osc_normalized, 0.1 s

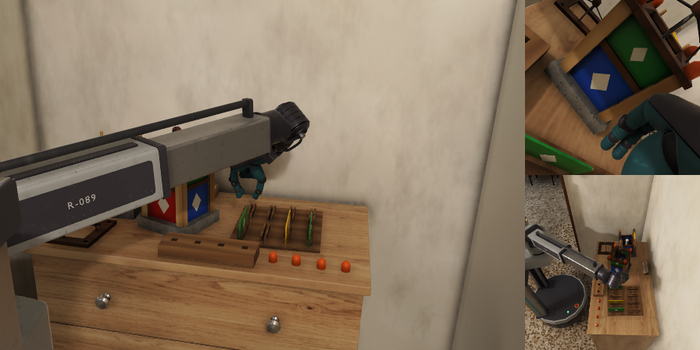R 605 -441 1049, 17 -8 -98, 43 90 0, 25, tips 15 28 122, 24 68 123, 6 67 123, -8 31 78, -18 32 70. Base. Camera -541 -407 1492, 94 -6 -33, -5 -100 3

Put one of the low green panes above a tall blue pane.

[-0.117, 0.026, -0.012, 0.022, 0.052, 0.078, 0.46, 0.000, 0.000, 0.000, 0.000, 0.000, 0.000, 0.000, 0.000, 0.000, 0.000, 0.000, 0.000, 0.000, 0.000, 0.000, 0.000, 0.000, 0.000]
